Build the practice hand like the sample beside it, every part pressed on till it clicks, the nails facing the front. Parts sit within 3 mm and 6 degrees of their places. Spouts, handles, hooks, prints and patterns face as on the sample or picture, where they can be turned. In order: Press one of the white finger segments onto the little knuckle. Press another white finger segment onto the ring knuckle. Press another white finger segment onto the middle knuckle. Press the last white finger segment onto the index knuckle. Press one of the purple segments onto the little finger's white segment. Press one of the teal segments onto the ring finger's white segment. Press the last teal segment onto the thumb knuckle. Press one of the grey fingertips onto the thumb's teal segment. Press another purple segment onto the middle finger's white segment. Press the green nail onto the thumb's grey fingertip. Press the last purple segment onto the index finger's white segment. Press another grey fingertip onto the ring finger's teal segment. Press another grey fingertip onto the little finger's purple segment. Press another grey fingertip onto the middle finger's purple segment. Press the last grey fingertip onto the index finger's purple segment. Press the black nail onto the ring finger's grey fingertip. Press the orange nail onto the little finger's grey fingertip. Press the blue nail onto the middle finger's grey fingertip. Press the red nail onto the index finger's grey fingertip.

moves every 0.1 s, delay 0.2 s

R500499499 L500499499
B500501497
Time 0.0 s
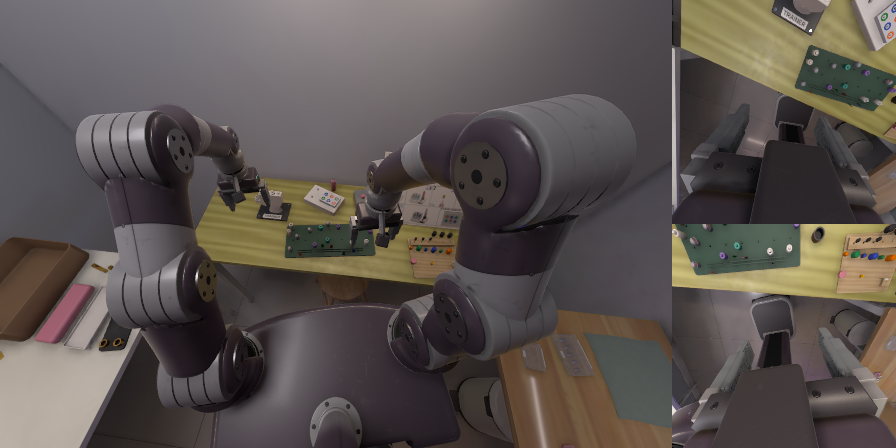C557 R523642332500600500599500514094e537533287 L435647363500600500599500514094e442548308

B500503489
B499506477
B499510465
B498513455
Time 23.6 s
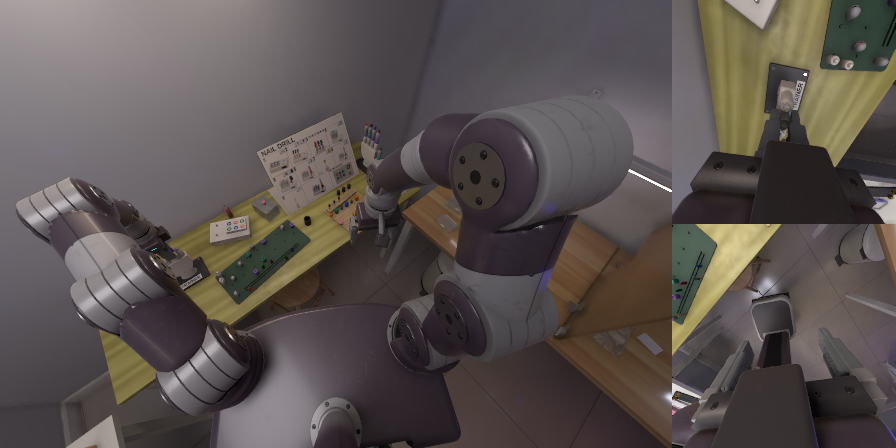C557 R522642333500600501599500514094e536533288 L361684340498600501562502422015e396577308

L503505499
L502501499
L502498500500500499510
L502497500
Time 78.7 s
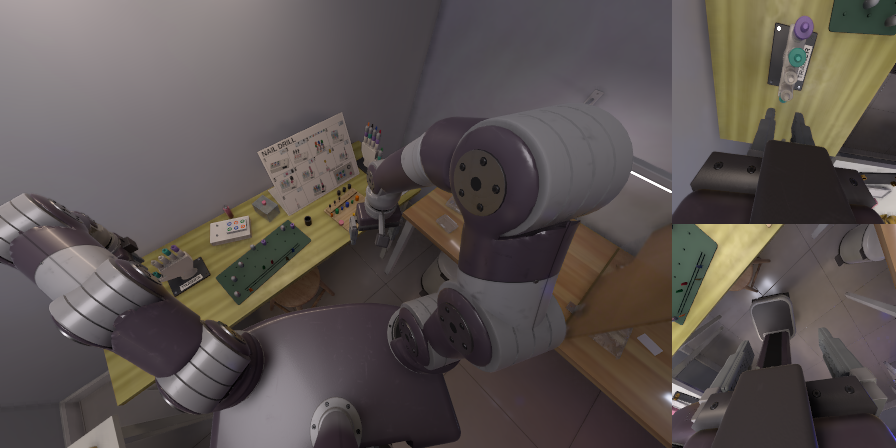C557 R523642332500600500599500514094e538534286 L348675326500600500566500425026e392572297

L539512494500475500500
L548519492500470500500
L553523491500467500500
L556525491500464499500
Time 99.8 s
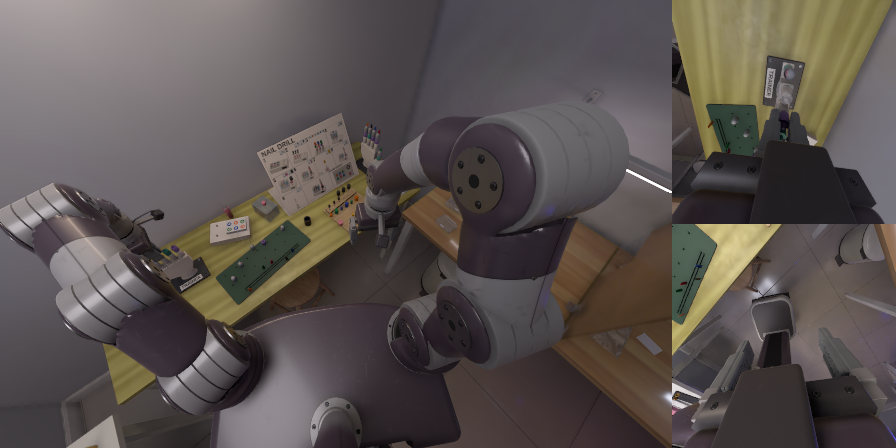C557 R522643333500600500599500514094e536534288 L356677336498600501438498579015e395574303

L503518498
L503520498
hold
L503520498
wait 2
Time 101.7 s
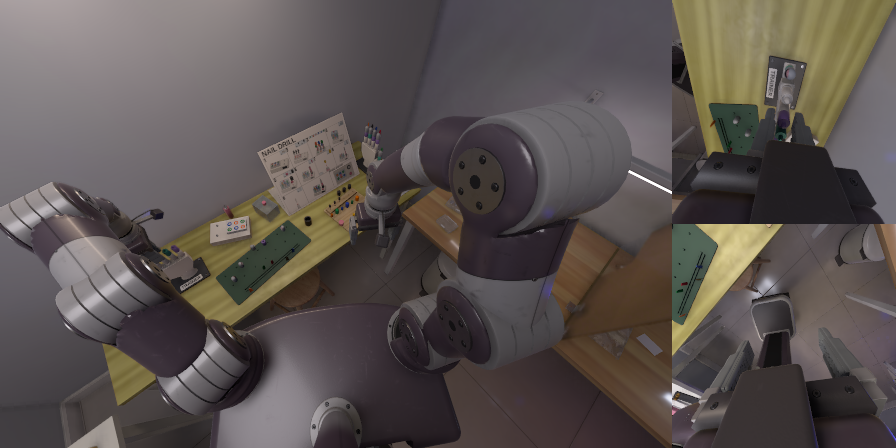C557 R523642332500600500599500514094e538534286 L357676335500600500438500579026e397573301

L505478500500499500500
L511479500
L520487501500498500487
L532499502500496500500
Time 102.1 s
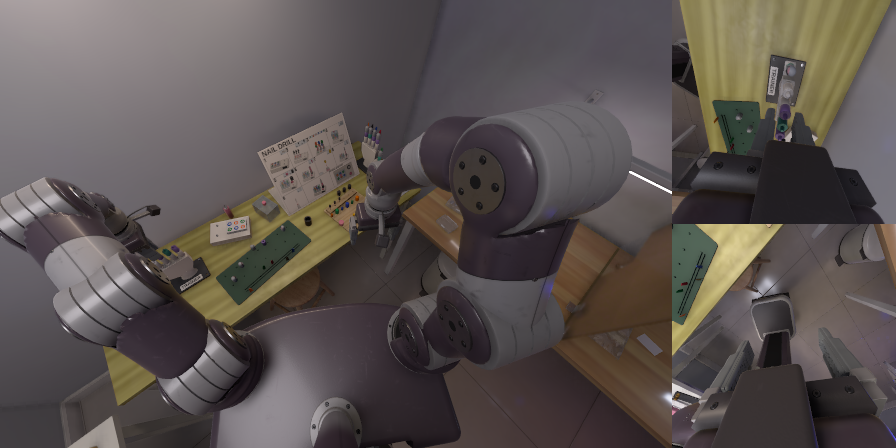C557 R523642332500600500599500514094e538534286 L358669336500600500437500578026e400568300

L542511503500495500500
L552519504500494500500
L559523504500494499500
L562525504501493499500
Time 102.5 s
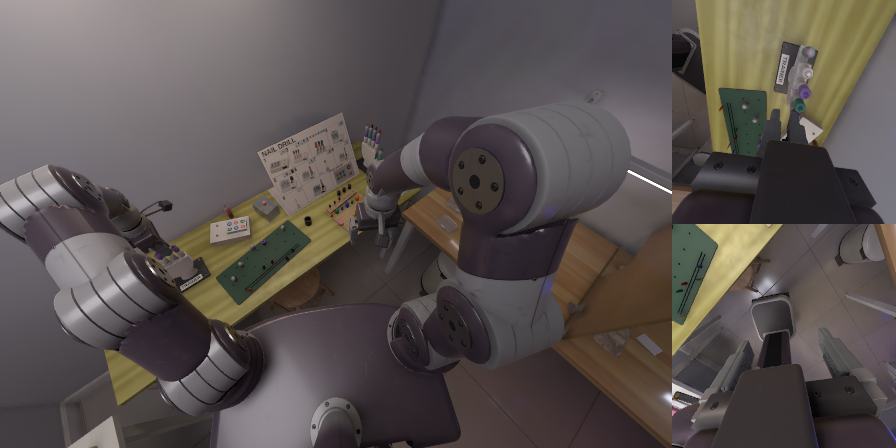C557 R523642332500600500599500514094e537534287 L373671337499600500433500574013e408564303

L563526504501493500500
L562526504500493500500
L562526504500493499500
L559525504501493499500
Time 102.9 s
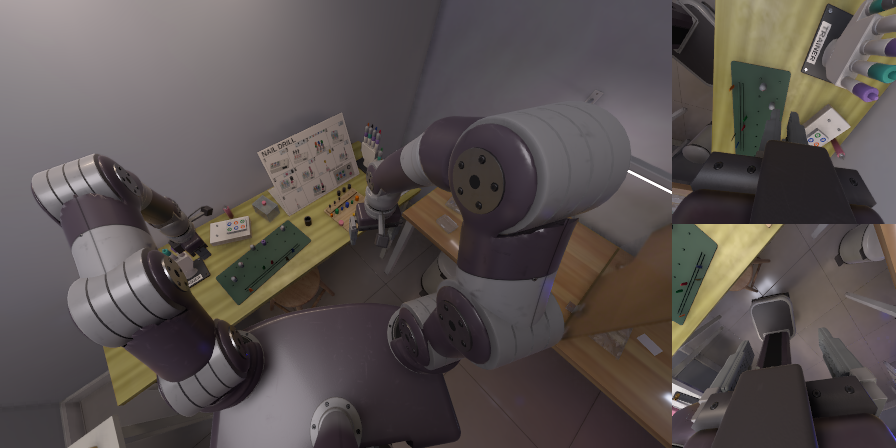C557 R523642332500600500599500514094e537534287 L399682339499600500426500567013e420566310

L554526504501494500500
L543528503500495499500
L529531502500497499500
L516531501501498499500
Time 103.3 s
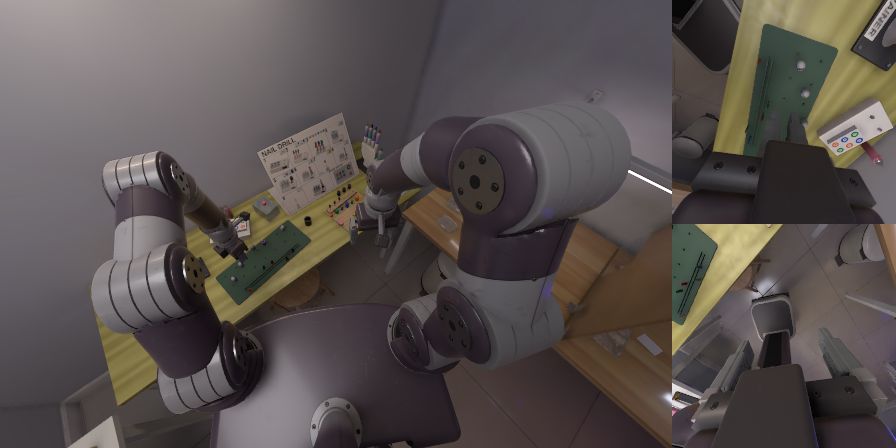C557 R523642332500600500599500514094e537534286 L424696341499600499419500559013e432573318

L506527500
L502519499
L500510499
L500503500
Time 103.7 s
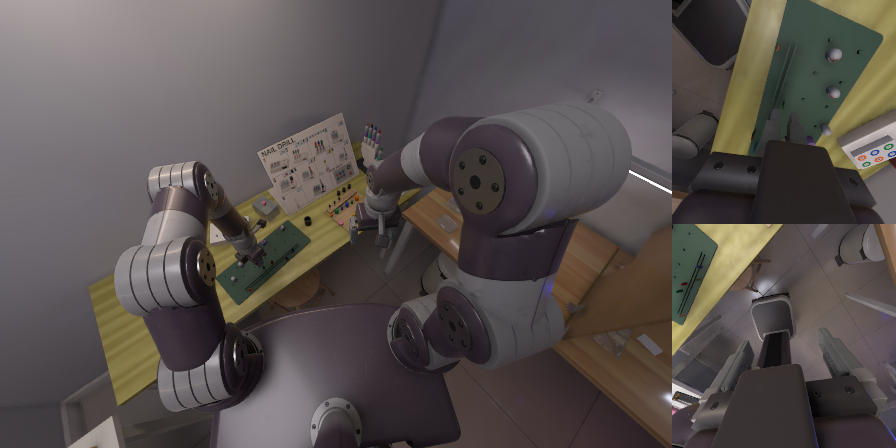C557 R523642332500600500599500514094e537534286 L429706341500600500418500557013e434583322

hold
hold
hold
hold
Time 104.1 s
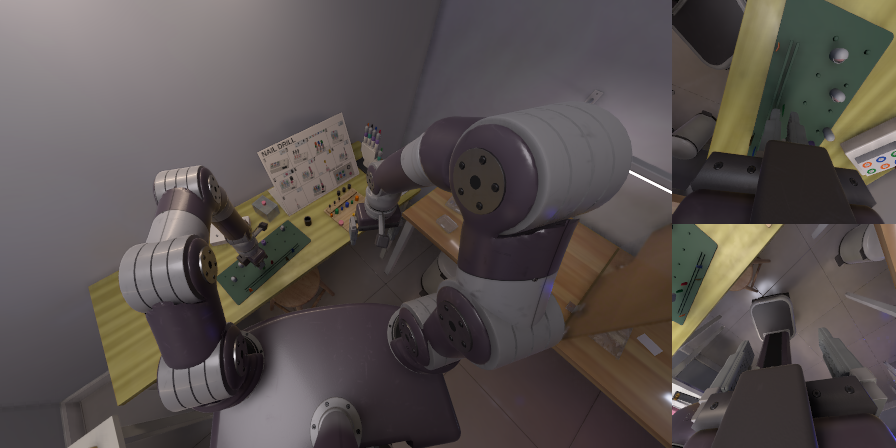C557 R523643332500600500599500514094e537534286 L429708342500600500418500557013e433584322

hold
L500500499
hold
L499500499
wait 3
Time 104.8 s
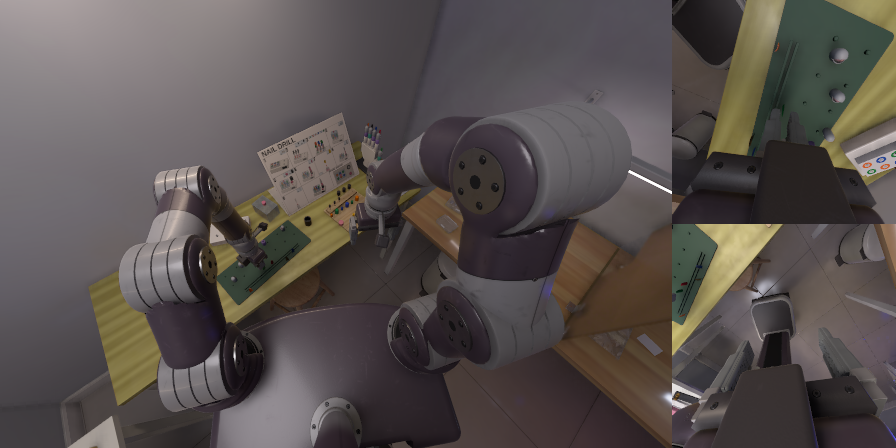C557 R523643332500600500599500514094e537534286 L429708341500600500418500557013e433584323

L501502500
L501506500500499500500
L501512500500498500500
L501516500500498500500
L501513500
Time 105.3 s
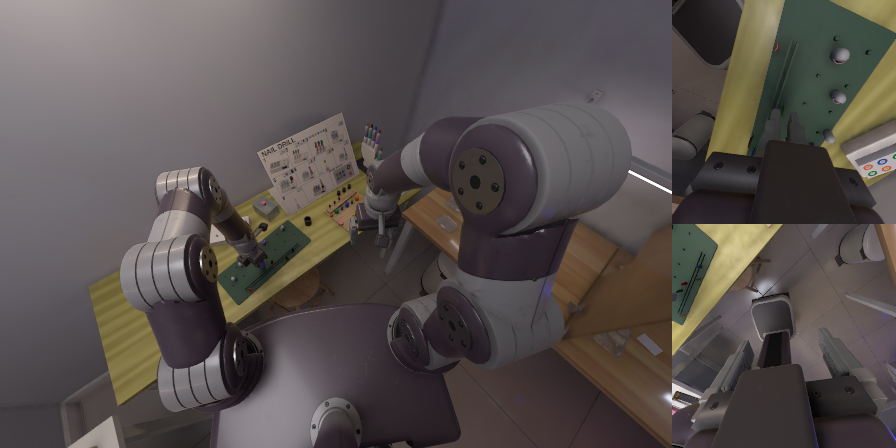C557 R523642332500600500599500514094e537534286 L429712342500600500417500556013e433587324

L501508500
hold
L500500499501499501487
hold
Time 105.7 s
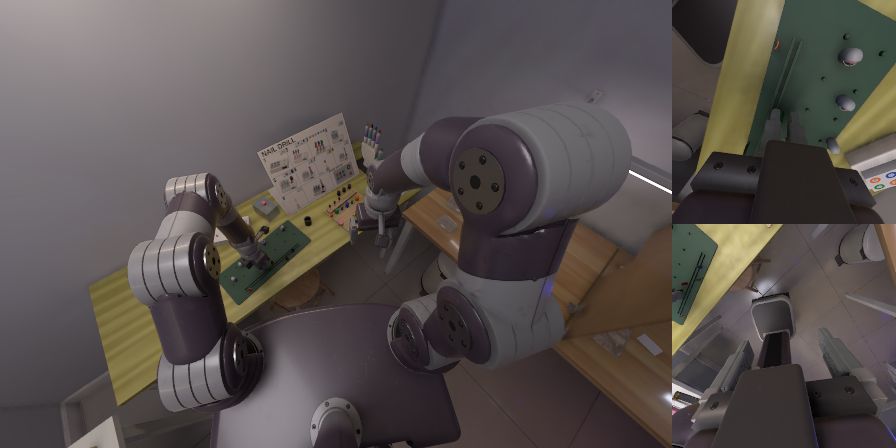C557 R523643332500600500599500514094e537534286 L429716342500600500417501556013e433591325

L500499499500500500500
hold
hold
L500497499
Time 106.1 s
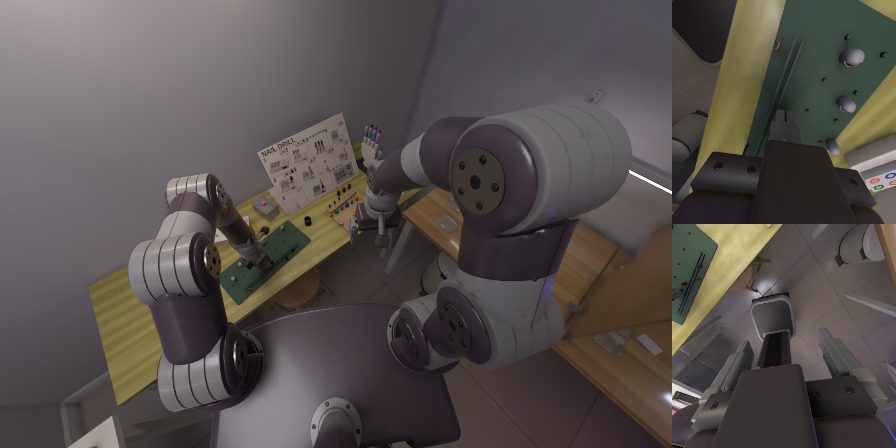C557 R523643332500600500599500514094e537534286 L429716342500600500417500555001e433591325

L500493499
L499484499
L496476498500501500500
L487472497500502500500
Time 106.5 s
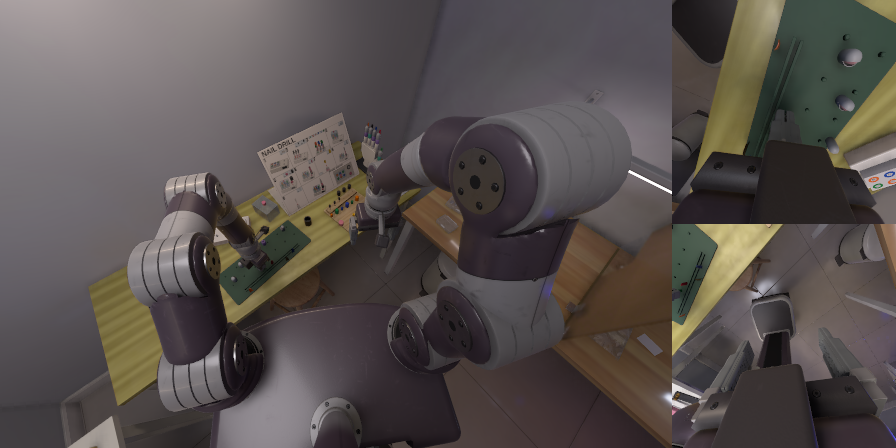C557 R523643332500600500599500514094e537534286 L429714342500600500417500555001e433588324

L477471495500502500500
L465473492500504500500
L454476489500505500500
L447477488499506500500
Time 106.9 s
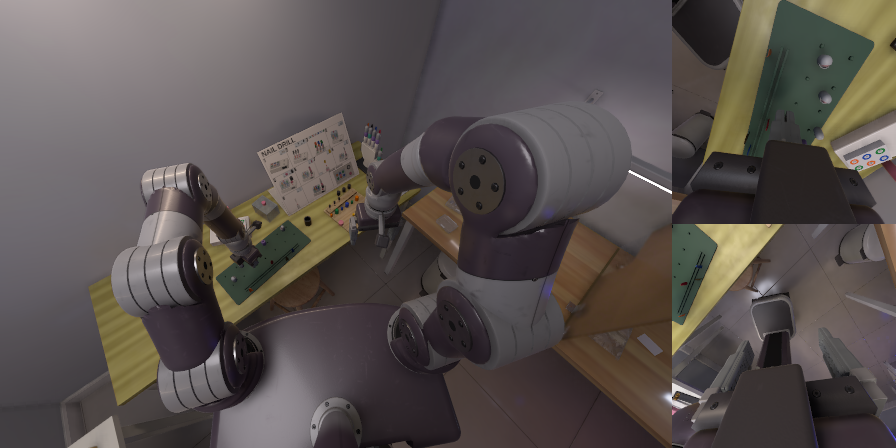C557 R523643332500600500599500514094e537534286 L421702341500600501418500558001e427577318

L444476487499506501500
L442476487500506501500
L442476487500506501500
L442476487500507501500
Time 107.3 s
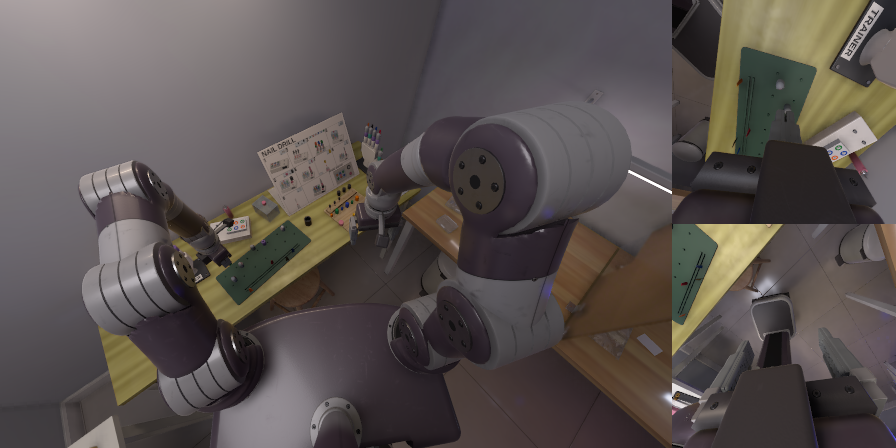C557 R523643332500600500599500514094e537534286 L399692336500600501423500564001e413571309

L442476488500507502500
L442476488500506502500
L443476487500506501500
L448478488500506501500
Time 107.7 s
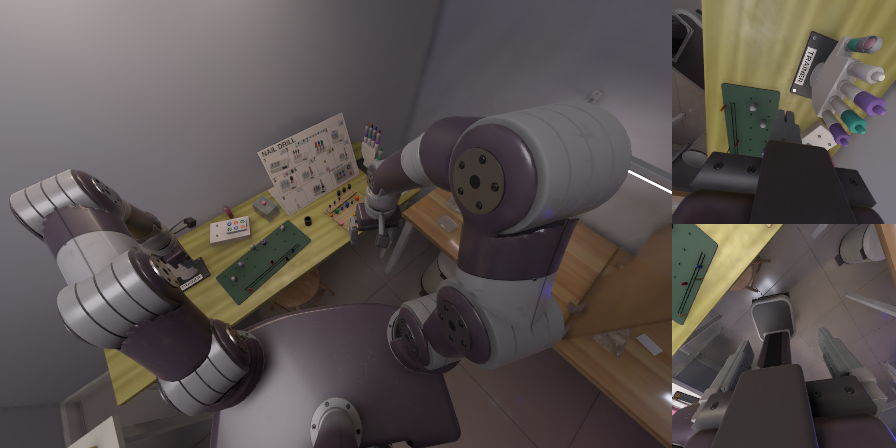C557 R523643332500600500599500514094e537534287 L374682331499600502430498571001e403568300

L454482489500505502500
L465491492501504502500
L475500494501503501500
L486509497500502501500
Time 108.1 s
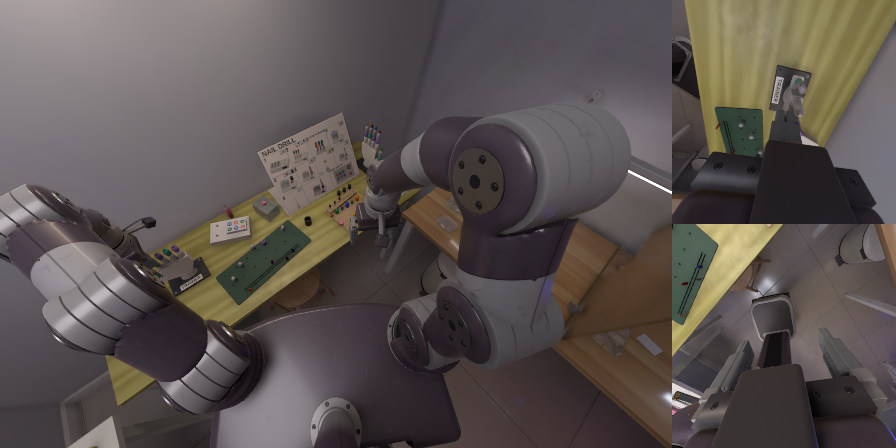C557 R523642333500600500599500514094e538534287 L353674326498600503436497577001e395570295

L493515498
L498513499
L500507499
hold
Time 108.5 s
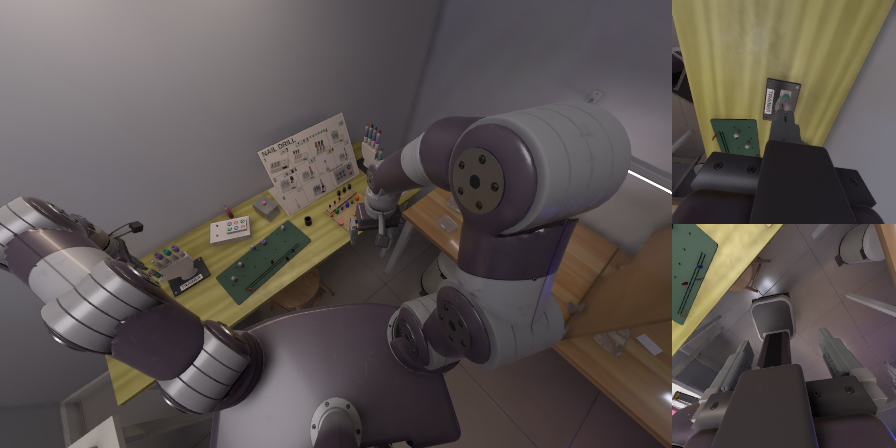C557 R523642332500600500599500514094e538534287 L347678325498600503438497578001e391575295

L502500499
hold
hold
hold
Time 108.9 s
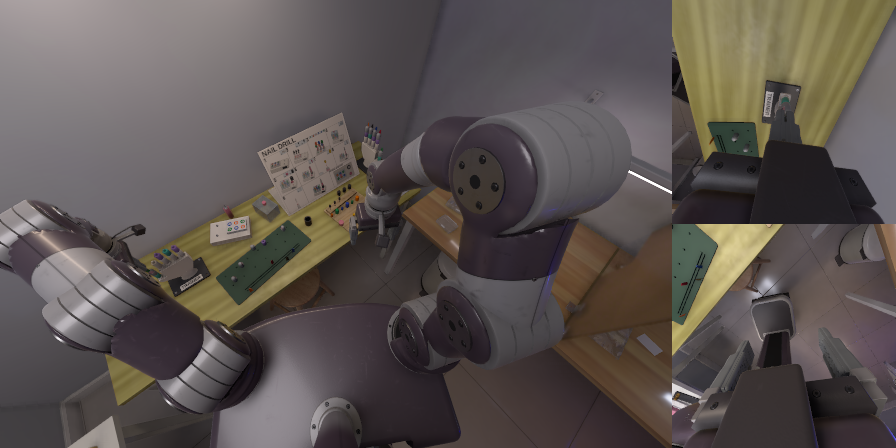C557 R523642332500600500599500514094e537534287 L347680325498600503438496578001e391576295

hold
L501498499
L502498499
L502498499
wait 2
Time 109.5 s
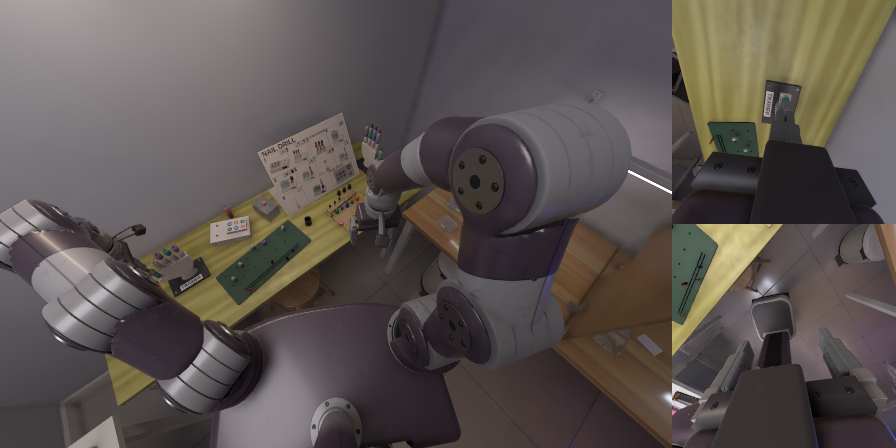C557 R523642332500600500599500514094e537534287 L347680325498600503438496578001e391576295

L501502500
L501505500
L501506499
L501505499
L501504500
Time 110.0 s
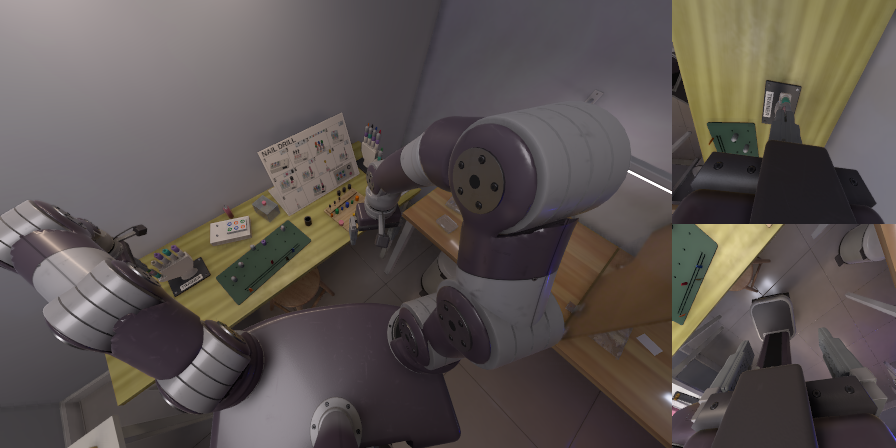C557 R523642332500600500599500514094e537534287 L347681325498600503438496578001e391577296

L500503501
L500504500
L501505500
L501507499
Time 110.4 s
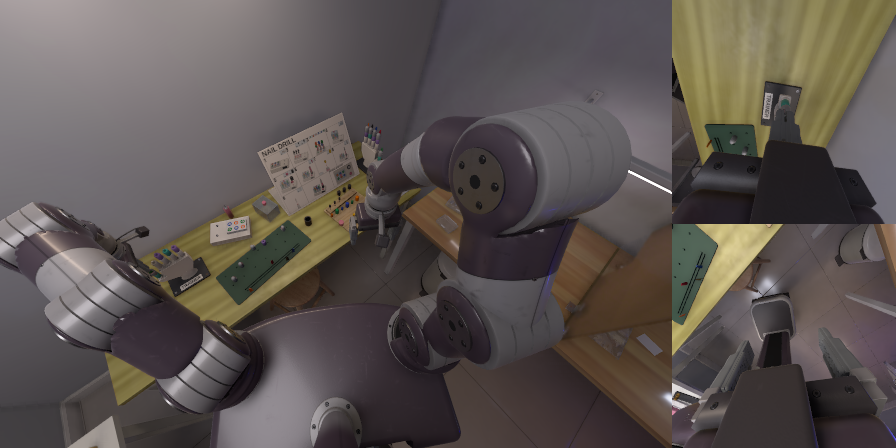C557 R523642333500600500599500514094e537534287 L346683326498600503438497578001e390579296

L502507499
L502507499
hold
L501505499500500500500
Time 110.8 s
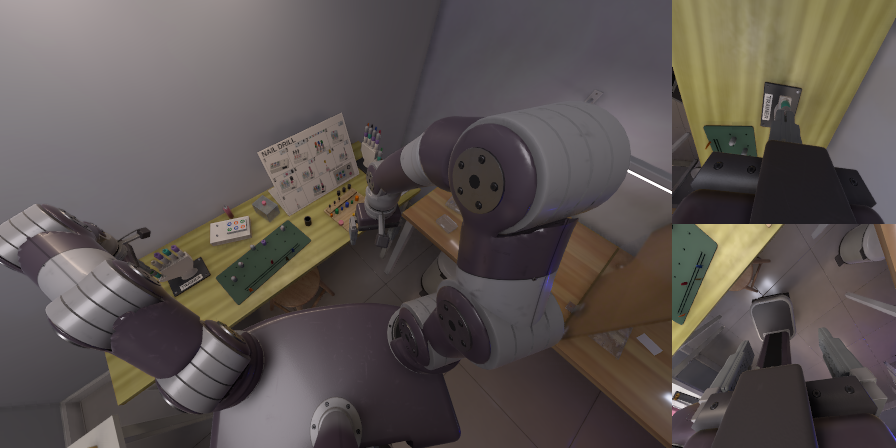C557 R523643333500600500599500514094e537534287 L346685326497600503438496578001e389580297

hold
hold
L502502499
L502501499
L501499499
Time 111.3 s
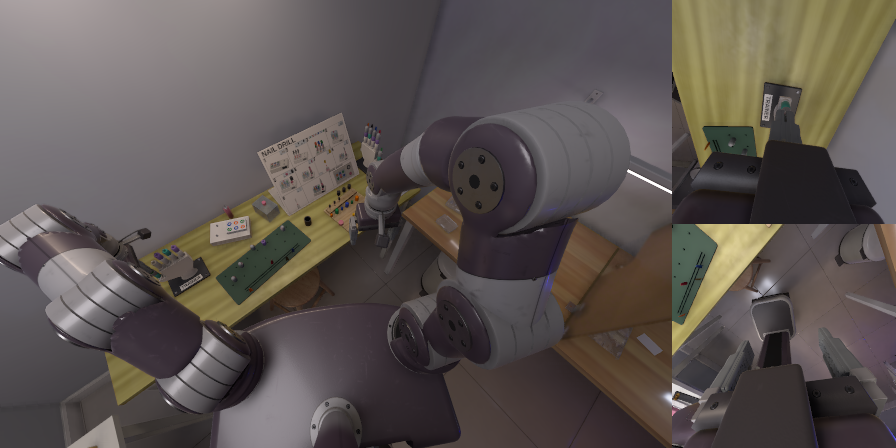C557 R523643333500600500599500514094e537534287 L346685325497600503438496578001e389580296

L502498499500500500511
hold
L501497499
L501497499
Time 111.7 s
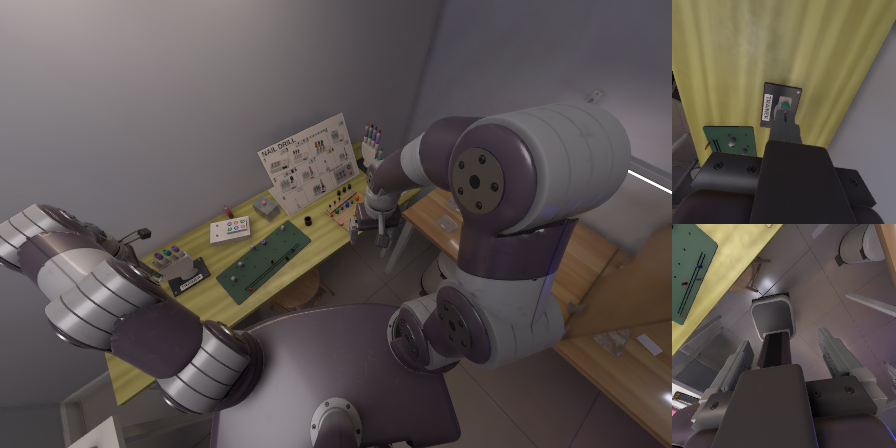C557 R523642332500600500599500514094e538534286 L347685325497600503438496578012e390579296

hold
hold
L501498499500500500513
L501495499
L501491499499500499500
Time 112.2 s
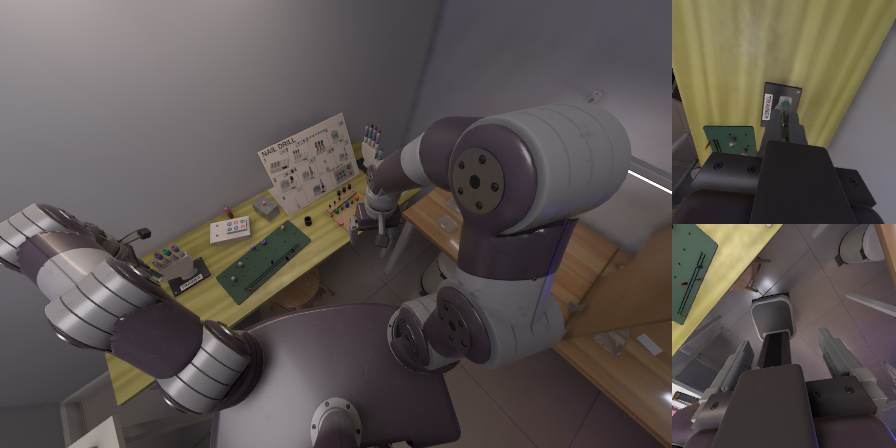C557 R523642332500600500599500514094e537534287 L347685325497600503438496578012e390579296

L501482499
L502473499499500499500
L503466500
L505463501499500499500
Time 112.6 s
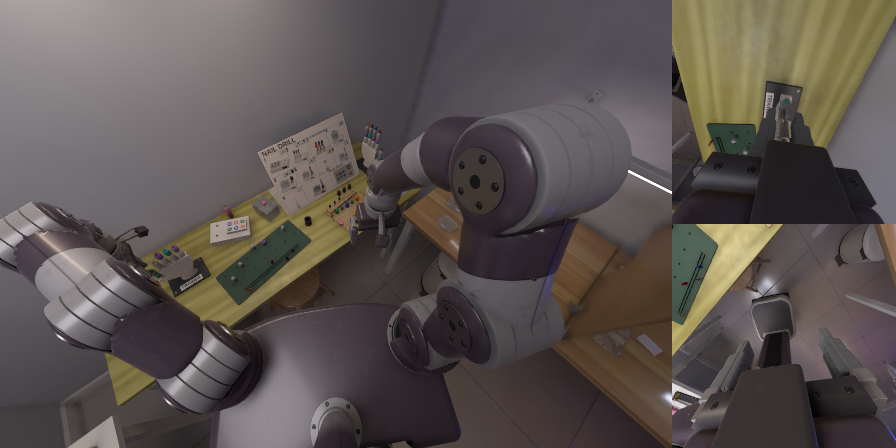C557 R523642332500600500599500514094e538534286 L347679325498600502438497578025e392575295

L511469504
L518480508499500499500
L528494515
L538504521
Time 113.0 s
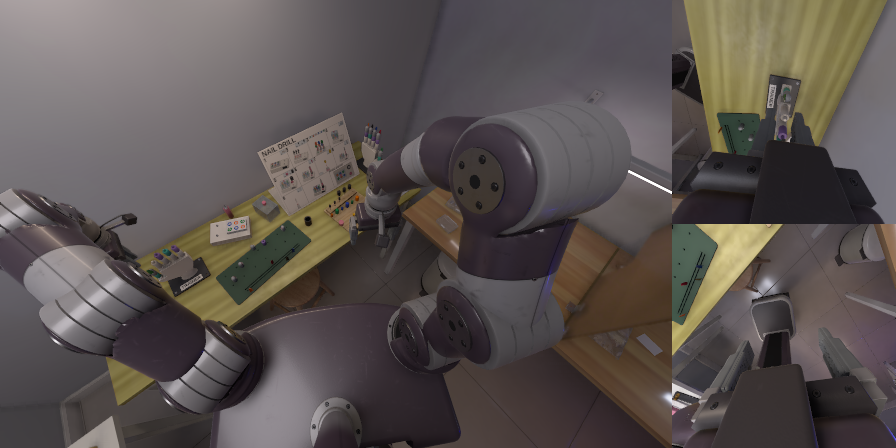C557 R523642333500600500599500514094e537534287 L350666327499600501438499578025e397566295

L546510525
L552513528
L554514530
L555514530
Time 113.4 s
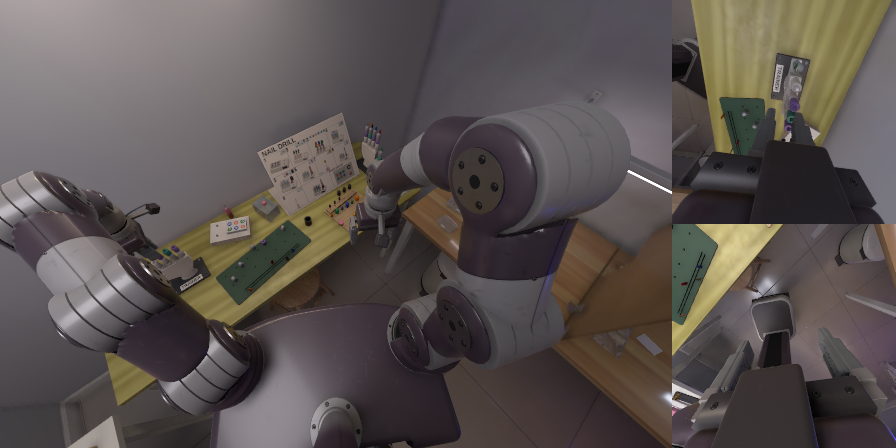C557 R523642332500600500599500514094e537534287 L367669336500600500438500578025e406565302

L556515530
L556516530
L555515530
L555515530
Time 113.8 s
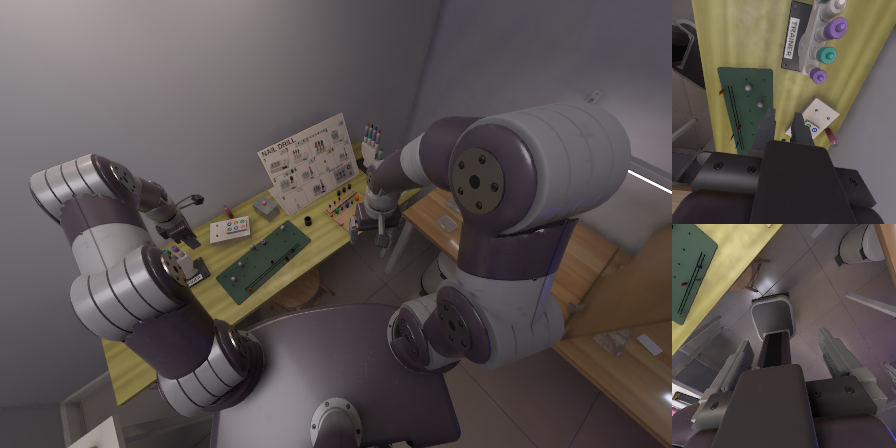C557 R523642332500600500599500514094e537534286 L393676351499600500438500578025e417567311

L554515530
L551515528
L543518524
L533521518
